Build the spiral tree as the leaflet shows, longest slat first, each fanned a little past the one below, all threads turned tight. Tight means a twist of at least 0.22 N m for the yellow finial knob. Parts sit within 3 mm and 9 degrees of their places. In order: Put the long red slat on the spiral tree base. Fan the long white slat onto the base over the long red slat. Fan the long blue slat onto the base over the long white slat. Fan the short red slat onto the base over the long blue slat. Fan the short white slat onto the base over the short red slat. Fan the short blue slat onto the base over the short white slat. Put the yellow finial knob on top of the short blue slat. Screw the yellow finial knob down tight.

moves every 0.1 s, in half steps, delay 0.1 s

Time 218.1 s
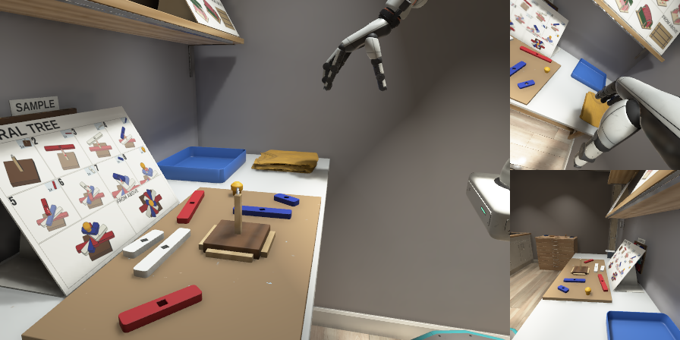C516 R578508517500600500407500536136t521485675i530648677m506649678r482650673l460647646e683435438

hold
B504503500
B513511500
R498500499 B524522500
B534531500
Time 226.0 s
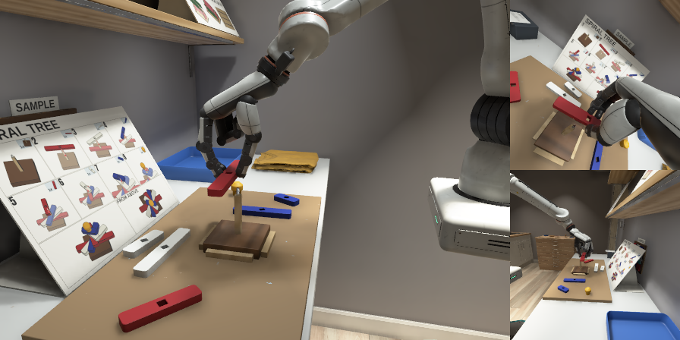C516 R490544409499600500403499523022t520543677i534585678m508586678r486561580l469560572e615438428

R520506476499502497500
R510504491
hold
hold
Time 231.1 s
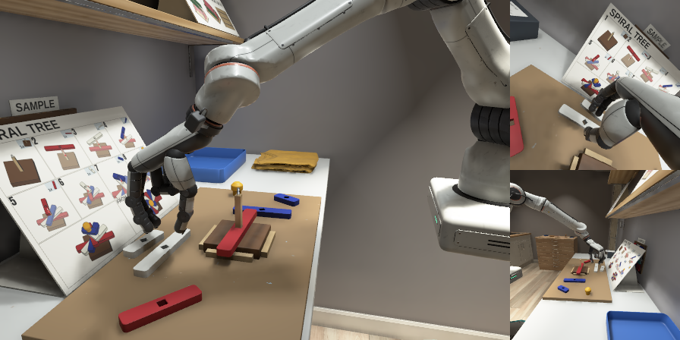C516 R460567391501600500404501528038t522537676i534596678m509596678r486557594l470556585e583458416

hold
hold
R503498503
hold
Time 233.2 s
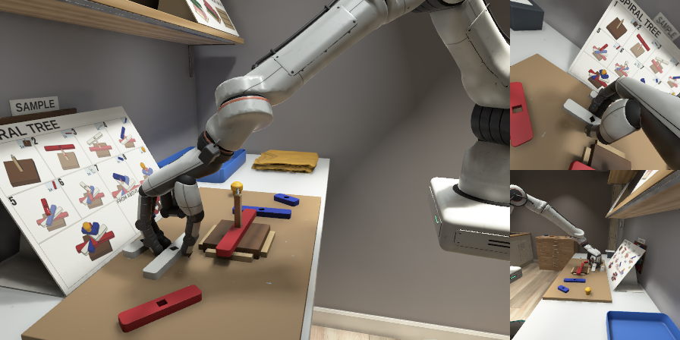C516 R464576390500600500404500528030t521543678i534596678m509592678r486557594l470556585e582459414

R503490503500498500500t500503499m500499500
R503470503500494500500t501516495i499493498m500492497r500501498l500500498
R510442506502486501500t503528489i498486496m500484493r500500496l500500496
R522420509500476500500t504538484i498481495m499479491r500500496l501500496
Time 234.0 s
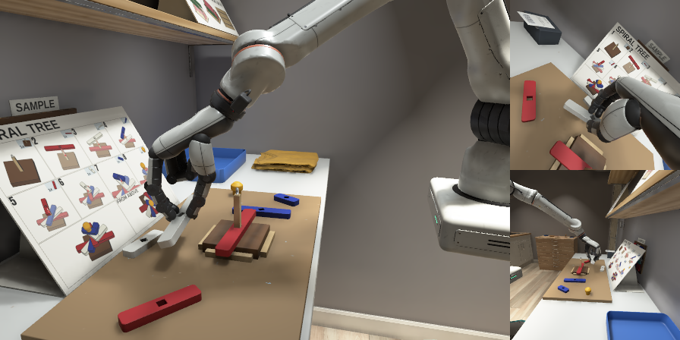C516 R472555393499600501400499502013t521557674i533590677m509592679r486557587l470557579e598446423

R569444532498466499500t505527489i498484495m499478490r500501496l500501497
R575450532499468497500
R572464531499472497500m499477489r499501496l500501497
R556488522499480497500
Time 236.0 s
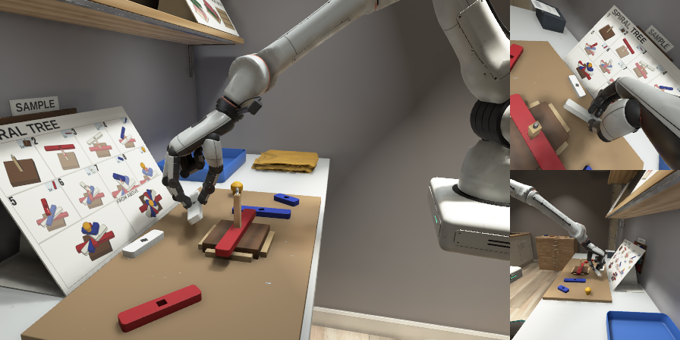C516 R468567424502600499401502485013t520557674i533589677m509592679r485561579l469560572e589451434

R492522510503502503500
R501510503
R504504500
R502502501t504514495i499492497m499486493
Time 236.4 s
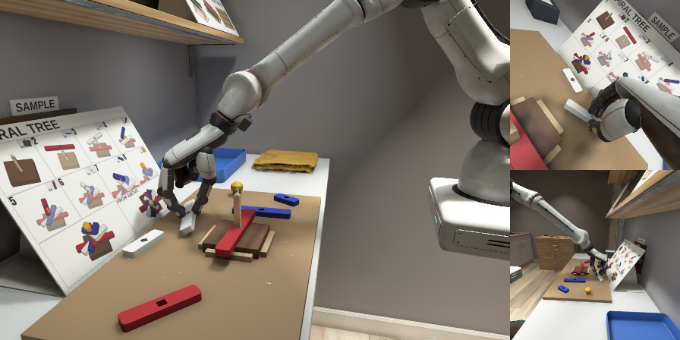C516 R465573427501600500401501487013t520556674i533589677m509592679r485561579l469560572e585454435

R502500501t500502500i500499500m500499500
Rt500499500i500501500m500501500
Ri500502500m500502500
Rt500499499i500503500m500503500
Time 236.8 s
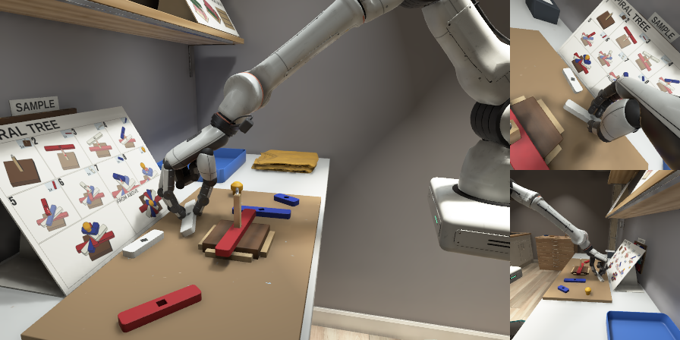C516 R465573427500600500401500487015t520554675i533589677m508592679r485561579l469560572e585454435

Rt500498499i500504500m500504500
Rt500486501i500509501m500508500r500499502l500499502
Rt501479502i500509501r500497509l501497507
Rt501483502m501503500r501498506l500498505
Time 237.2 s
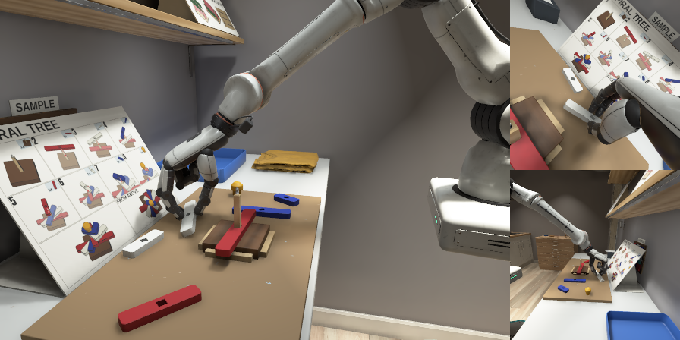C516 R465574427500600500401500487025t520550674i533595677m508597679r485561580l469560572e585454435

Rt501492501i500501500m501499499r501496506l501498508
Ri500498500r500497505l501499506
Rl501499505
Rr500500503
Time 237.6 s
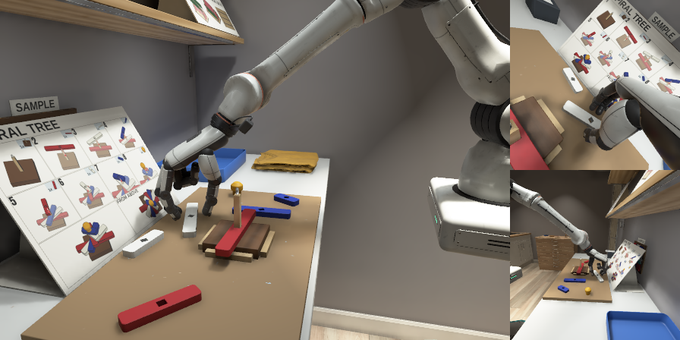C516 R465574427500600500401500487045t521533676i533600678m509600678r486556589l469556581e585454435

Rr500501502l501499502
Rr500501502
Rr500501502
hold
R500498506
R494500515
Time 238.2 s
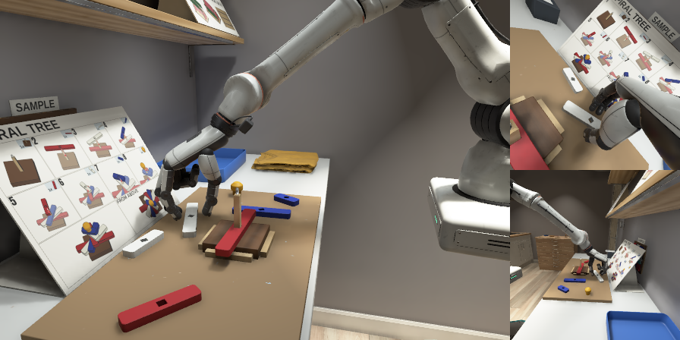C516 R465574427500600500401500487044t521534676i533599678m509599678r486557593l470555585e585454435

R493506519t500505500i501495500m500495500
R497510514
R500510504i500495500m500495500
R502506501t500504500i500494500m500495500
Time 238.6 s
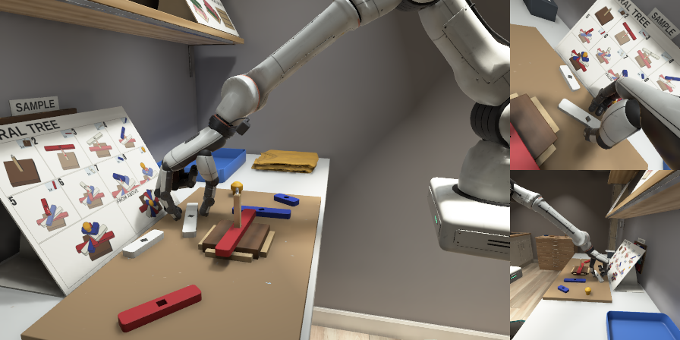C516 R464575430500600500401501487037t522537676i534595678m509596678r486557593l470555585e583455436

Ri500494500m500495500
Rt500504500i500494500m500495500
Rt500504500i500494500m500495500
R504500501t500504500i500493499m500495500
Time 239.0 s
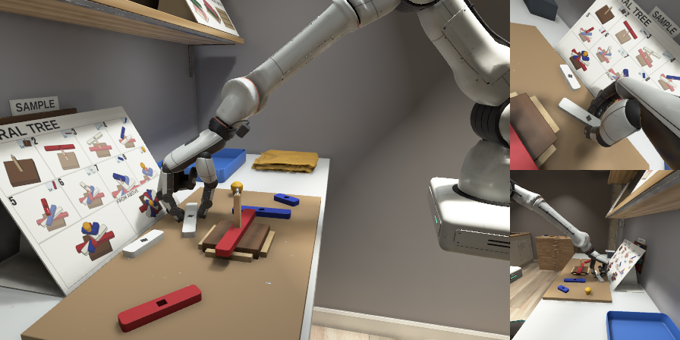C516 R464576430500600500401500487027t522541677i534589678m509590678r486557593l470555585e582456436

Rt500505499i499496499m500498499
Rt501520494i498490496m499492496r500501497l500501497
Rt503534488i497484494m499486493r500500496l501500496
R504490501t504539485i497481493m499483492r500500496l501501496
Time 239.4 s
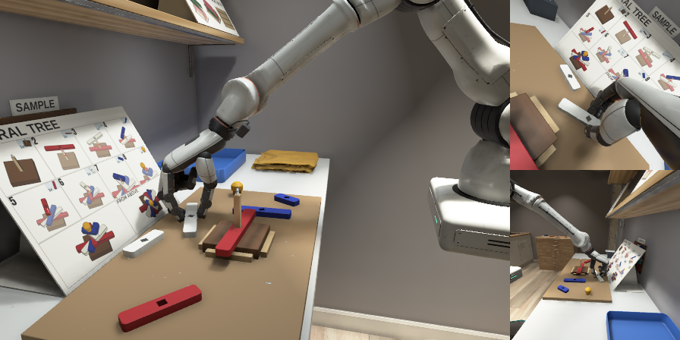C516 R464576430500600500401500487024t521542677i534587678m509588678r486557593l470555584e583456436

R504472500500498500500i496479493m499482492r500500496l501501496
R509444493499496502500r499500496l501501496
R522418483500494500500r499501496
R537410472500492500500i497479492r500501496l500501497
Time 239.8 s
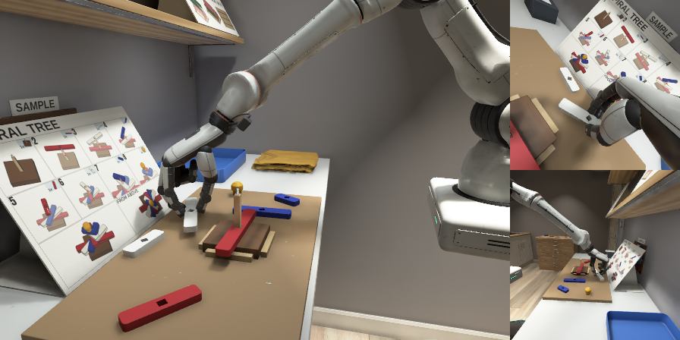C516 R464571429500600500401500486022t521544676i534586678m509587677r486557587l470557579e585453436

R549412459498492499500t505538485r500501496l500501497
R559424448499492497500
R567432440501490498500r499501497l500501497
R572442438501490498500
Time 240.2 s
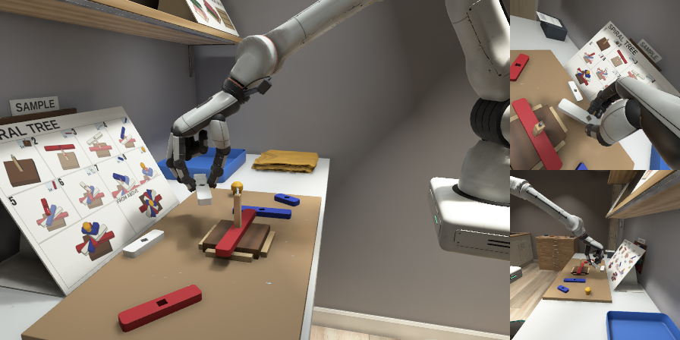C516 R474553421499600500402499480022t521544676i534586678m510587677r486558582l470558575e599444434

R574454439499492497500
R565470444499494497500r500502499l500501499
R549494459499494497500
R529508475
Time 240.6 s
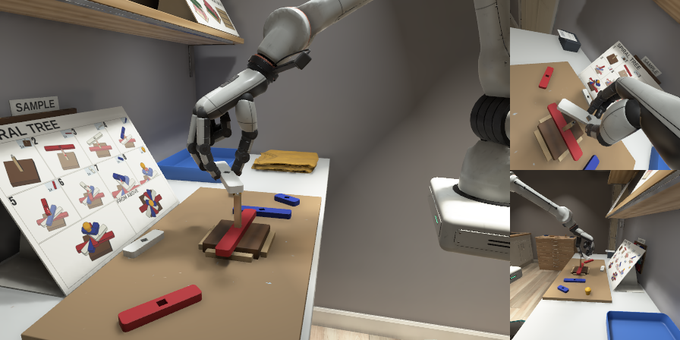C516 R488543408499600501403499475022t521544676i534586678m510587677r486559580l469559573e614438431

R514508491r500502499
R504500500
hold
hold
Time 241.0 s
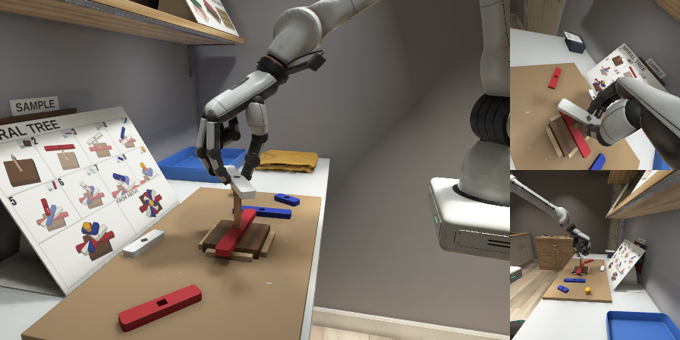C516 R492545405500600500404500473022t521544676i534586678m510587677r486561579l469559572e616438431

R504504501498502499500
R504510501498504499500
R504518501500504500500
R504522501
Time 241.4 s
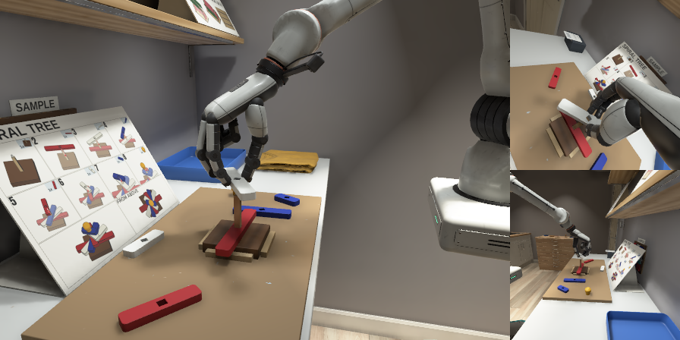C516 R492547405501600500403500475022t521544676i534586678m510587677r486561579l469559572e615438430

R504520501
R504518501
R504526501
R504538501
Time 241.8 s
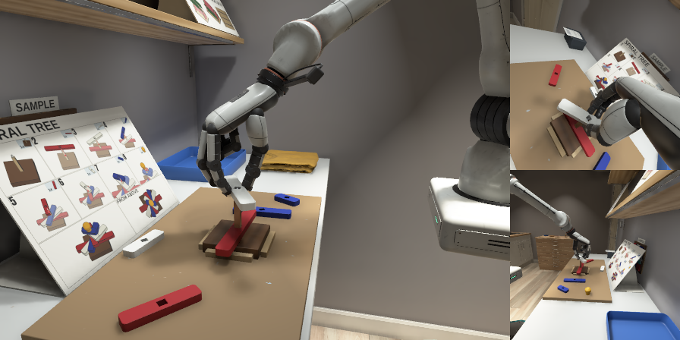C516 R492551405500600500403500475022t521544676i534586678m510587677r486561579l469559572e613438430

R504546501t506538485
R504550501
R504548501
R503542503t504529490i497484494m499486494
